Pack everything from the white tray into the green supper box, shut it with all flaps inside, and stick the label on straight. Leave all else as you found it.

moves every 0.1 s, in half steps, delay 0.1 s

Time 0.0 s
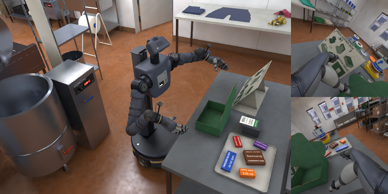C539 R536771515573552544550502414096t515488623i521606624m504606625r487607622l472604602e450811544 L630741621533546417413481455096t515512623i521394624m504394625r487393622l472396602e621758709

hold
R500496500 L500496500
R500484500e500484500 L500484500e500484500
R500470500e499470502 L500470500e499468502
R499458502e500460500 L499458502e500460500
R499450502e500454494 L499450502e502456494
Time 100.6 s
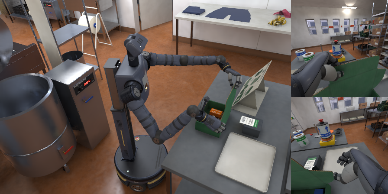C539 R595758496554572545561503421032t515523624i521570626m504570625r488571622l473573609e499783498 L633738560490574434421534551001t515462625i521445627m504447625r488446622l472446609e563736655

Lt502478491i499511495m500503498
Lt503470486i499516493m500504496
Lt503473488i499516493m500506497l501501500
L497498503497500497500i499517492r501505498
L494500504491500489500t502475488i498518492r501506497
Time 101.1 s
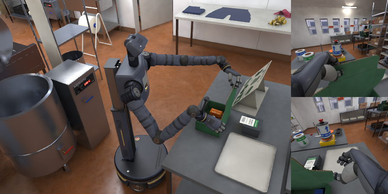C539 R595758496554572545561503421032t515523624i521570626m504570625r488571622l473573609e499783498 L633739560490574434421534551000t516458624i521444626m504447625r487449622l472448609e563737655

L489502507488500481500
L487506508484500473500m501506497r501504498
L486512510483500471500
L486516510483500471500
L489524507481500470500
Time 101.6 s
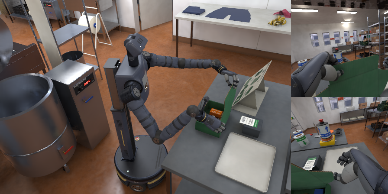C539 R595758496554571545562503421032t515523624i521570626m504570625r488571622l473573609e499783498 L630739562505565424431557544000t516458624i519444626m504448625r488451621l473449609e559747661

L492530506481500470500
L495538502482500473500t500476489i500520492
L498544499482500473500
L503550499482500473500
R504504499 L506556496482500473500t498480490i502522490m501509495r501506497l500502499
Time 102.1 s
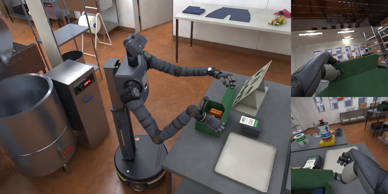C539 R595758497554571545561503421032t515523624i521570626m504570625r488571622l473573609e499783498 L628742563519548414449580533000t518455623i517443626m504446625r488450622l473449609e550765660

L508562494484500473500t501478489i503519493m501508496r500505497l500502499
L511566493484500473500
L515564488481498475500
L519562488481498476500
L519560488482500477500i501515494m500509496l502505498
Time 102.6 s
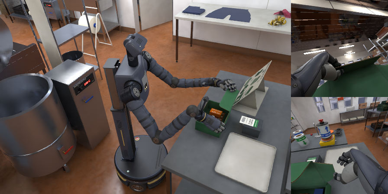C539 R595758497554571545561503421032t515523624i521570626m504570625r488571622l473573609e499783498 L630751562531521407479597515000t517457624i519445626m504444626r486443624l472444610e541778639

L522556486482500477500t502474487m500508496r503510496
L520552486485500482500e541442467
L517544489489502490500t503472486i499512495l501506498e544434483
L508536494494502498500e532452488
L503528497499500504500
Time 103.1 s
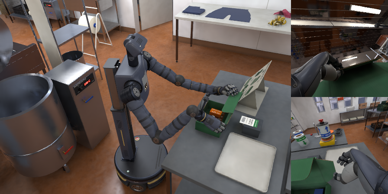C539 R595758497554571545561503421032t515523624i521570626m504570625r488571622l473573609e499783498 L634758560534500406502600500000t516458624i522446626m504443626r487441624l472442611e549765627

hold
hold
Lt505472486i498511495r501512495
L499520502502502511500t502485494i499506498m500505498r501506498l500503499
L490516509506502515500t499500500i501500500m500501500r501500500l500501500
L482510517505502516500t500502500i501499500m500499500r501499500l500499500
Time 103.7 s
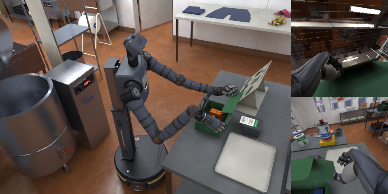C539 R595758497554571545561503421032t515523624i521570626m504570625r488571622l473573609e499783498 L634758560534500406502600500000t516458624i521446626m504442626r487440624l472442611e549765627

L478502520506502515500t500503500i500498500m500498500r500498499l500498500e459558539
L474492531507502517500t501503500i500497500m500498499r500498499l501499499
L467484548510502520500t500508500i500492500m500494499r500495499l499493499
L457476557511500523500t500515500i500484499m500488499r501490498l499489498
L451470562511500523500t499513500i500484498m501487498r501491497l500491499
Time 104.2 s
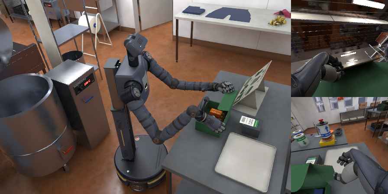C539 R595758496554571545562503421032t515523624i521570626m504570625r488571622l473573609e499783498 L628756566533509406491599507008t516462624i522442626m504438627r487435624l473437611e538781640

L454470560512502525500i498487498r500495497l500494499
L466474556514502528500i498495499m500499499r500500499e489484619
L488484549513500530500i499502500m500504500r499502500e504462607
L514496539512500532500i500505501r500502501e518448582
L529502531511500536500i500505501m500503500e529440565
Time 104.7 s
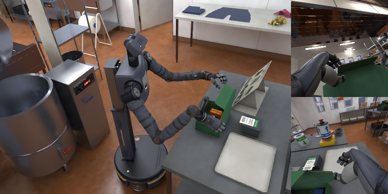C539 R595758497554571545562503421032t515523624i521570626m504570625r488571622l473573609e499783498 L618749584528531409465591521036t515476625i521424624m504426625r488427621l473427609e533781670

L534504531511500536500r500501500e531436557
L536506531511498536500e530432548
L535506533511498536500e529430539
L534504531511498536500
L536504525513498536500
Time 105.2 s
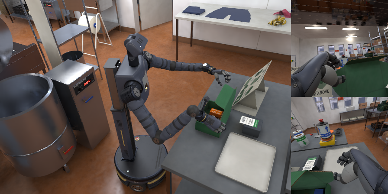C539 R595758497554571545561503421032t515523624i521570626m504570625r488571622l473573609e499783498 L627751592515548414437572529032t515477625i521429625m504429625r487429622l473427609e541763684

L539506516514496534500
L542508508514492534500
L542508500514490534500
L546508490514490534500
L548510485514488532500
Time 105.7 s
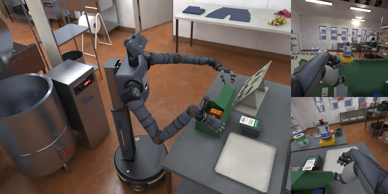C539 R595758497554572545561503421032t515523624i521570626m504570625r488571622l473573609e499783498 L637754596500561421415542532032t515477625i521429625m504429625r487429622l473427609e550746684

L548510483514488532500
L546510482514488532500
L546510482517488531500
L541508485514488526500
L532506488510490520500
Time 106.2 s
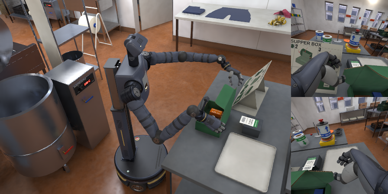C539 R595758497554572544561503421032t515523624i521570626m504570625r488571622l473573609e499783498 L650757592487569429404509526032t515477625i521429625m504429625r487429622l473427609e561734666

L519504494506494513500
hold
hold
hold
hold
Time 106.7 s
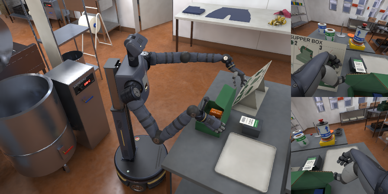C539 R595758497554571545561503421032t515523624i521570626m504570625r488571622l473573609e499783498 L654758591483571432402497522032t515477625i521429625m504429625r487429622l473427609e564729655

R498508518498502495500t500505500i500495500m500495500r500495500l500496500 L485508488499500497500t500495500i500505500m500504500r500505500l500505500
R498514535496502492500 L471516480496500494500e489520549
R508518543t500501500i500498500m500499500l500496500 L468520476m500504500l500505500e490514541
R519520543t500506499i500496499m500498499r500498500 L472520469499500497500t500496499m500501500
R524522536t500501500i500499500m500499500 L479520463t501489497i500505498m500502499
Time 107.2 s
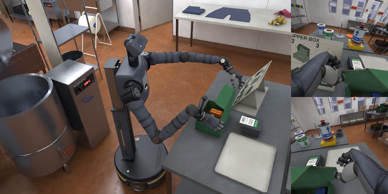C539 R596761503557570543561499421024t515527624i521566626m504566625r488567622l473569609e497786502 L650761587485570431402500522024t515472625i521434625m504433625r487434622l473431609e562732662

R518520527 L482518466t500498499i500502500m499500500
R509510516i500501500 L488510481t500494499i500504500m500502500
Lt500492498i500505499m500503500
R499498502 Lt499505501i500498500m500501500
hold
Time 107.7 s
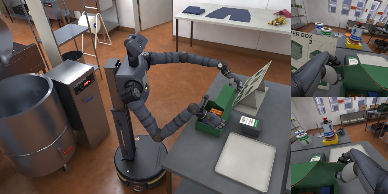C539 R600765509557570543561500421022t515528624i521565625m504565625r488566622l473568609e498787506 L646765580485571431402501522012t516464623i521439625m504435625r487434622l473432609e562733663

hold
R500500500t500504500i500497500m500495500r500495500l500496500 Lt500499501i500502501m500503501r500504500l500504500
Rt500505500i500496500l500495500 Lt500497501r500505500l500505500
Rt500505500i500496500m500494500r500494500l500495500 Li500504500m500504500r500505500l500505500
Rt500505500i500496500m500494500r500494500l500494500 L500500500t500496500i500506500m500506500r500505500l500505500
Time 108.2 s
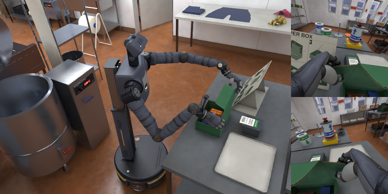C539 R600765509557570543561500421017t515531624i521563625m504562626r487563622l473565609e499787507 L646765580485571431402501522016t515468624i521437626m504437626r487437622l473435609e562733663

Rt500504500i500496500m500494500r500494500l499495500 Lt500495500i500506500m500506500r500505500l500505500
Rt500504500i500496500m500494500r500499499l500494500 Lt500495500i500505500m500505500r500505500l500505500
Rt500500499i500495500m500494500r500500499l500494500 Lt500499500i500506500m500506500r500501500l500505500
Rt500499500i500495500l500494500 Lt500501500i500506500m500506500l500505500
Ri500495500m500499499 Lt501493498i500503499m500501499r500503499l500506500
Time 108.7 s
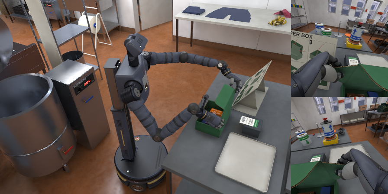C539 R600765509557570543561499421006t515535625i521557625m504554626r487559622l473557610e499787507 L646765581485571431402501522005t515465625i521445626m504445626r487441622l473443609e562733663

Ri500495500 Lt502481493i500507496m501502497
Rt501511497i500496498m500496498r500499500l500496500 Lt503471488i499511493m501504496r501504498
Rt502521493i499492496m501492497r500498499 Lt504471487i499510493m501507496r501505498
R497500501500502500500t503526489i499490494m501490496r500497499 L501498503500498500500t503473488i499511494m500508496
R494498504500510500500t502519492i499492496 L496498505499490502500t503475489i500513494
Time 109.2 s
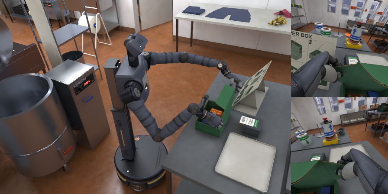C539 R600765509557570543561500421000t515537624i521551624m504553626r487558621l472551610e499787507 L645765580485571431402501522000t515460624i520449624m505445625r488442622l473448609e562734663

R489498509500520500500t502520491i500490495m500490495 L489498509499480502500i500513494
R485498514502528501500t503522489i500488494m500489494e500508519 L482498511499470502500
R482498517502534501500t503523490r501497499e501500503 L477498511499464502500
R483500519502536501500t503524489i498489495m502487494e505494491 L474500508499464504500
R485500520502536501500e515492501 L473500504499464504500
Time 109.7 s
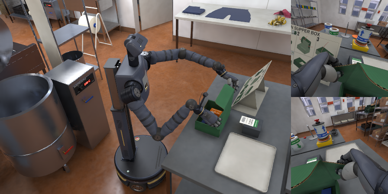C539 R598765511564570531543500410000t514538623i522550623m502553626r487558621l472550610e499788510 L642765582499571429400500502000t515460624i522449624m504445625r487442622l473448609e560728672

R488500523504536501500e523488508 L475500500499462504500
R492500525504538501500e528488518 L474500495499462504500
R495500526502538501500e531492534 L475500492497462503500
R497500528504536499500t506524490e531494546 L474500489497462503500
R498500529504536499500e531492551 L475500487497464503500
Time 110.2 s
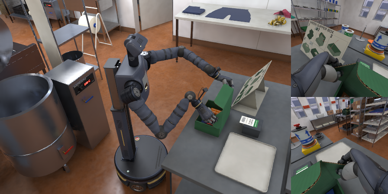C539 R595765516571570507509502400000t513539623i519550624m505553627r488558621l472550610e504786513 L637765583522570432406498467000t515460624i522449624m504445625r488442622l473448609e559727675

R502500530504536501500e533488552 L475498485497464503500
R505502529504534499500 L477500481496462505500
R507502530507534498500 L476500479494464506500
R507504530512532496500e524488565 L474502476489468509500
R506506532516528491500e511496567 L474504478484472509500t503477489i497515493m501508497
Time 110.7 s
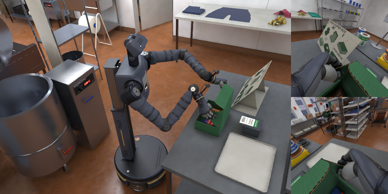C539 R595765522571569485474506404000t515539623i519551624m505552626r488555620l472550610e513783526 L631765580543569442423494436000t515459623i522447625m504446624r488445621l473448609e561729667

R492516535511518480500e486512540 L463514490478480503500
R477528536503510472500e465528503 L455528502474488491500e483556524
R465540534494504468500e452536473 L449540514475496481500e469586540
R461550533485500470500e437544474 L449552519479500474500e457600545
R463560528479498474500 L455560520483502471500e448602541
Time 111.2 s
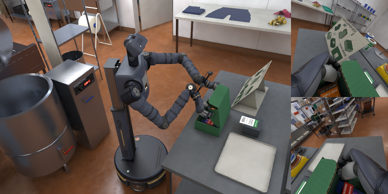C539 R590769530581553475461518410000t515538624i519551624m505552626r488555620l473550610e507787532 L622769581557553437434483427000t515460624i516447624m504446625r488447620l473448609e559741669

R467562522479496476500m499488493 L464564519484504471500e441596537
R476554515482494483500 L476554515491506478500e447578526
R487542506488494492500 L485542507494506485500e458556517
R495524502494494498500t504525489i500489496m503491495 L493526502498504493500e477530507
Lt502477489i503516493
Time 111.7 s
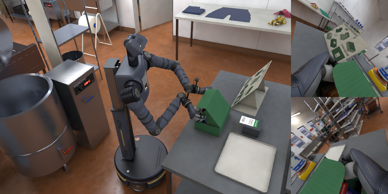C539 R582780535590530469465508407000t516538624i519551624m501551625r488554620l472550610e492796527 L614780586565530431429492430000t515460624i517447624m504447625r488447620l473448609e545763678

hold
R504506499
Rt502525489i501489495m503490495 Lt501482493i503513495m500505498
L499508496t500494498i501504499m500502499
L497508497t500501500i499499500m500499500r500499500l500499500e490514499
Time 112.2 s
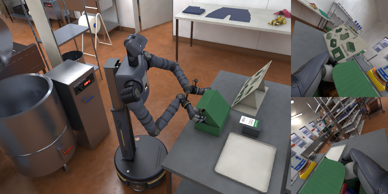C539 R581781536591529470466508406000t517538624i521551625m504551626r488555620l472550610e491796526 L614781586566529430429493430000t516460624i518446625m504447625r488447620l473448609e544764678

Rt501524489m501488493 L494506500t499502500i498498500m500498500r500497500l500497500e485520499
R504504499500498500500 L488506504t499503500i499497500m500497500r500496500l500496500e484518505
L471506517t500504500i499497500m500496500r500495500l500495500e469526517
Rt499525489i498491496m496487492 L457504532500500500500t500512500i500488499m500488500r500489501l500484500e452532530
L471498554506502494500t500520500i500481499m500482500r500484501l500477500e446522547
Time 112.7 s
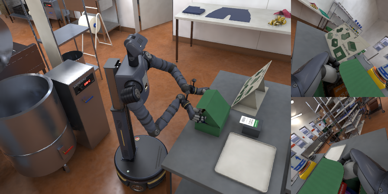C539 R581781535591529470466508406000t518538624i522551624m509551626r488555620l472550610e491796526 L609782589565530430428492431008t515464624i516441625m504441626r488442620l473444609e540768680

L496492568512504489500t500525501i502477500m500480500r500479502l499477501e446508558
L517486567518510485500r500485501l499482500e457494557
L526478553524516485500m500490499r500487500l500490499e476476551
L523474531527518488500i503497500l501495499e497462539
L516470510529518489500m500497500e510458527
